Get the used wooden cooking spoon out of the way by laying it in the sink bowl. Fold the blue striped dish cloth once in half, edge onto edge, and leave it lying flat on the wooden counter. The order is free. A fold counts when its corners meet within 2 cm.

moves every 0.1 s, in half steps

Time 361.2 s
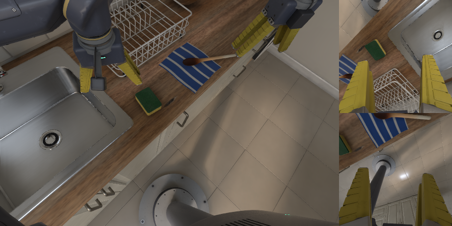C565 R574584344500600500597500525110e658536329 L472602319500600500403500475110e398552277

L500500500500500500497
L508502507500496500500
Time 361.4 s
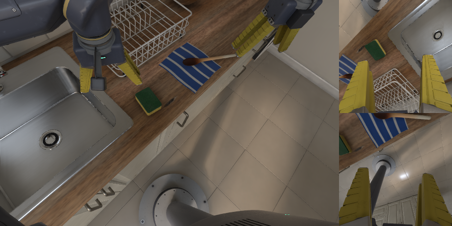C565 R574584344500600500597500525110e658536329 L472602319500600500403500475110e398552277

L522508520500488500489
L542514534500478500500
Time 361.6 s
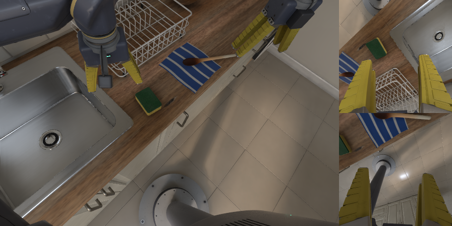C565 R574584344500600500597500525110e658536329 L475603322500600500405500469099e399552279

L558520546500470500493
L568522556500466500500
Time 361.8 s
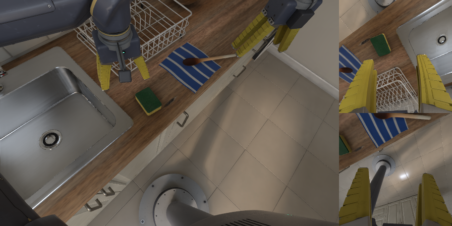C565 R574584344500600500597500525110e658536329 L482605327500600500409500459092e404554285

L572524559500464500492
L572524559502462499500
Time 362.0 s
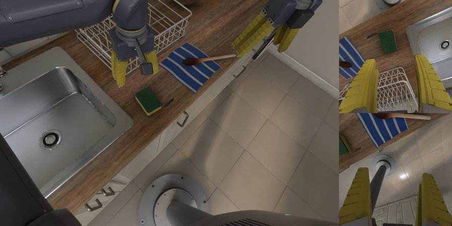C565 R574584344500600500597500525110e658536329 L489607333500600499415499447085e411556293

L572522559502462499491
L572524559502462499500e570532560
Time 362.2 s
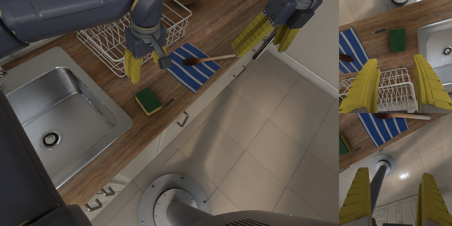C565 R574584344500600500597500525110e658536329 L495609337500600499421500438079e418559300

L572524559503462501491e573532558
L572524559502464499500e573530553
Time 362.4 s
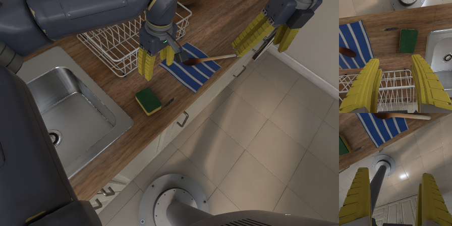C565 R574584344500600500597500525110e658536329 L504612345500600500433499426071e425562306

L572522559502464499492e575526548
L572524559502462499500e577526544
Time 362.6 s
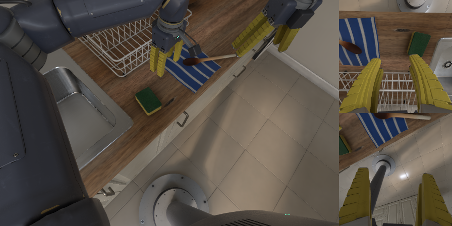C565 R574584344500600500597500525110e658536329 L511614351500600499443499418064e433565311

L572524559503462501491e578526541
L572524559502462499500
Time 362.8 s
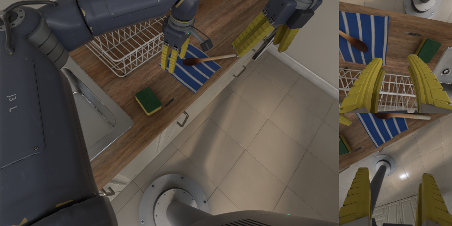C565 R574584344500600500597500525110e658536329 L519617357500600500455500411056e441567316

L570526560502464499491
L570526560502464499500
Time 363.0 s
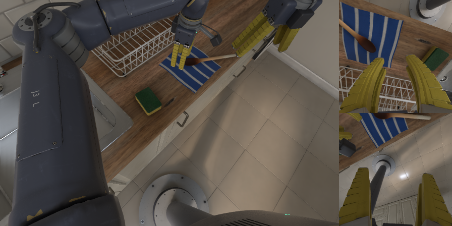C565 R574584344500600500597500525110e658536329 L526620363500600499467499406050e450569319

L570526560503462501491
L571528557502462499500
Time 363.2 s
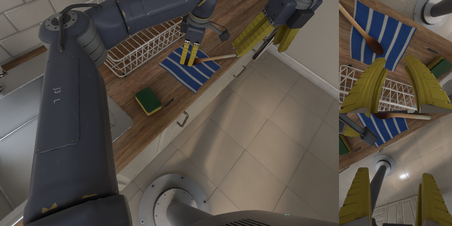C565 R574584344500600500597500525110e658536329 L532622368500600499477499403043e459571322

L569530558502462499491
L569530558502464499500
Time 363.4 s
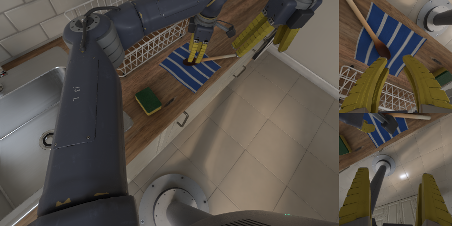C565 R574584344500600500597500525110e658536329 L539625373500600499490499400036e469573324

L569530558503464501492e597504514
L568532556503464501500e600500511
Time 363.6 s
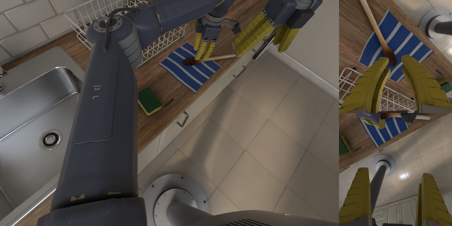C565 R574584344500600500597500525110e658536329 L548629381500600499507499400029e479574326

L566530557503464501495
L557526548502470499500
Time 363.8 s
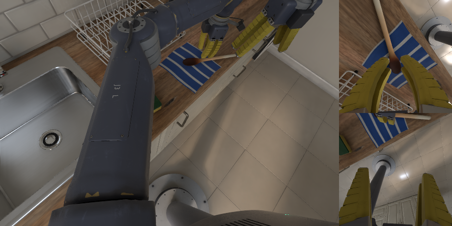C565 R574584344500600500597500525110e658536329 L555632386500600499519499402025e490574327

L541520537502478499500
L522512520503486501500
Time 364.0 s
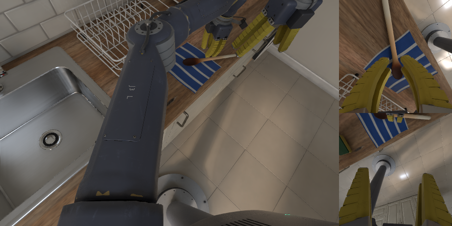C565 R574584344500600500597500525110e658536329 L558634389500600499526499403025e499574326

L509506509
hold
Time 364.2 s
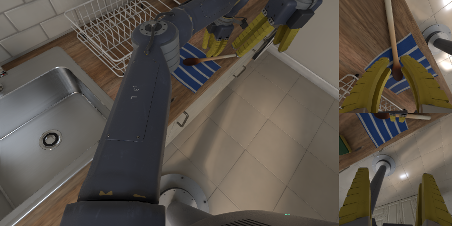C565 R574584344500600500597500525110e658536329 L559634390499600499528500404025e501574326

L498500501502500499500
hold
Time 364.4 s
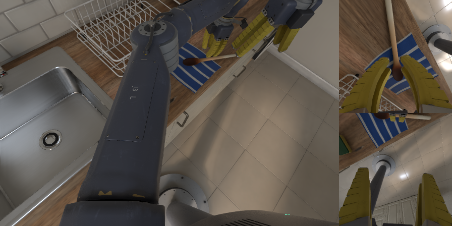C565 R574584344500600500597500525110e658536329 L559634390500600500528500404025e501574326

hold
L498510501
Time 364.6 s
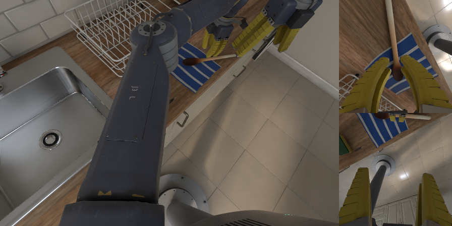C565 R574584344500600500597500525110e658536329 L559634390500600500528500404025e501574326

L498528501
L497542499e501516497
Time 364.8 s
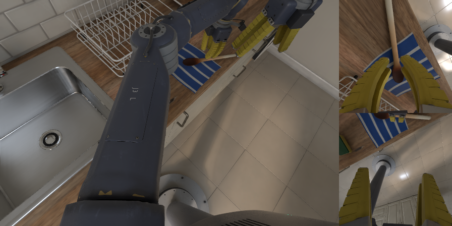C565 R574584344500600500597500525110e658536329 L559638390500600500528500404025e501576326

L497544499e501516497
L496538500500498500500
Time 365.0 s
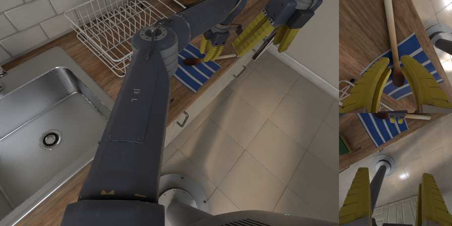C565 R574584344500600500597500525110e658536329 L558642390500600500528500404025e501577326

L498534501
L500528500
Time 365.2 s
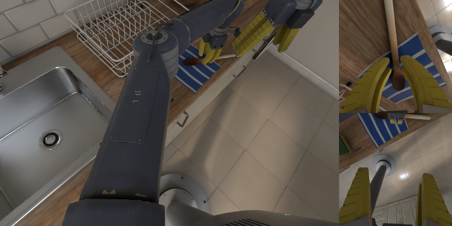C565 R574584344500600500597500525110e658536329 L558646390500600500528500404025e502579325

L500524500
L500516500
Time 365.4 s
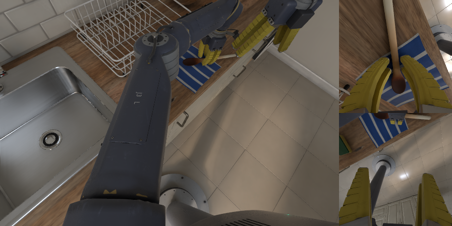C565 R574584344500600500597500525110e658536329 L558647390500600500528500404025e502580325

L500510500
hold
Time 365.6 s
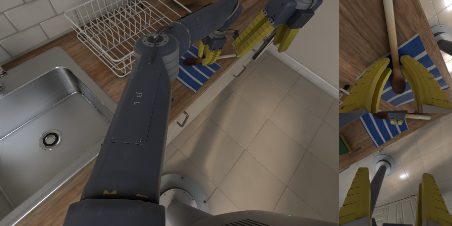C565 R574584344500600500597500525110e658536329 L558647390500600500528500404025e502581325

hold
L499504498
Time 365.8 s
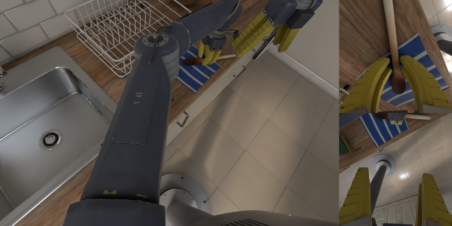C565 R574584344500600500597500525110e658536329 L558647390500600500528500404025e502581325

L499500498500500500490
hold
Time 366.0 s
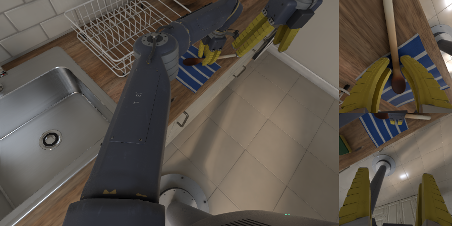C565 R574584344500600500597500525110e658536329 L558647390500600500528500404025e502581325

L500500500
hold
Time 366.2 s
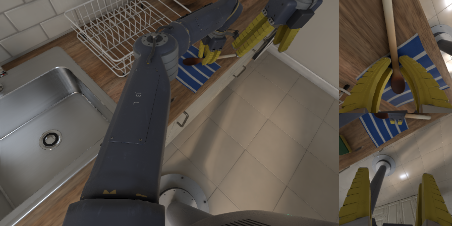C565 R574584344500600500597500525110e658536329 L558647390500600500528500404018e502581325

hold
hold
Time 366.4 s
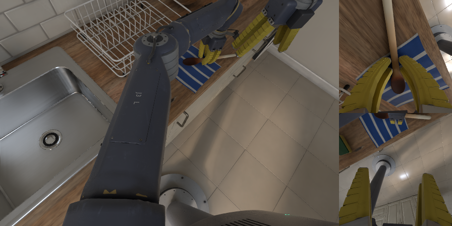C565 R574584344500600500597500525110e658536329 L558647390500600500528500404018e502581325

L500498500500500500496
L500490500
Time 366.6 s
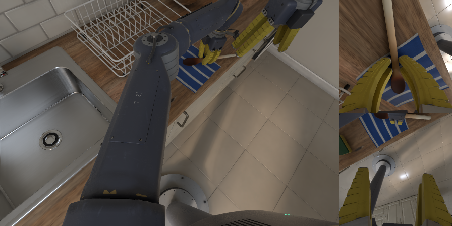C565 R574584344500600500597500525110e658536329 L558647390500600500528500404017e502581325

L500480500
L500472500
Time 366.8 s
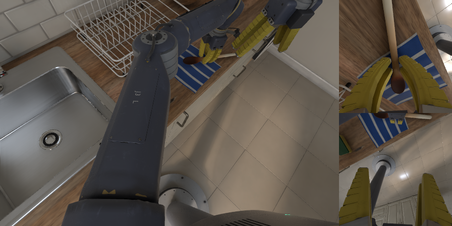C565 R574584344500600500597500525110e658536329 L558645390500600500528500404017e501579325

L500468500
L500460500
